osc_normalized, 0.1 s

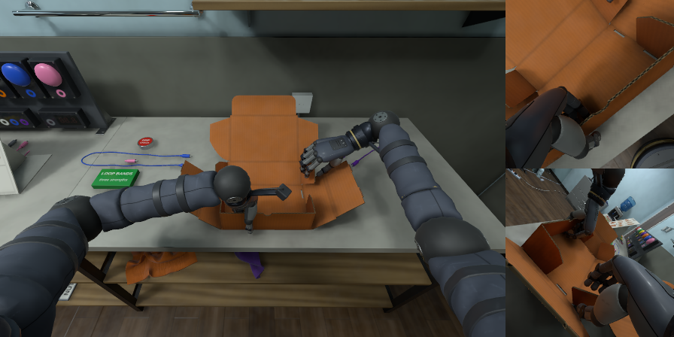R 619 -85 75, 6 30 -95, -39 88 25, 30, tips 15 24 125, 21 69 126, 4 70 125, -12 70 122, -28 73 109. L 446 77 15, -30 -9 -95, -95 -4 31, 3, tips 16 -30 123, 18 -53 121, 6 -43 71, -10 -41 63, -21 -40 57. Base. Head 10 45. Camera 128 14 563, 69 12 -71, 18 -98 0

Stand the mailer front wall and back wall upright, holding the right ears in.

[0.000, 0.000, -0.007, 0.000, 0.000, 0.000, 0.47, -0.006, -0.059, 0.014, 0.000, 0.022, 0.006, 0.000, 0.000, 0.000, 0.000, 0.000, 0.000, 0.000, 0.000, 0.000, 0.000, 0.000, 0.000, 0.000, 0.000, 0.000, 0.88, 0.000, 0.000, 0.000, 0.000, 0.000, 0.000, 0.000, 0.000, 0.000, 0.000, 0.000, 0.000, 0.000, 0.000, 0.000, 0.000, 0.000, 0.000, 0.000, 0.000]
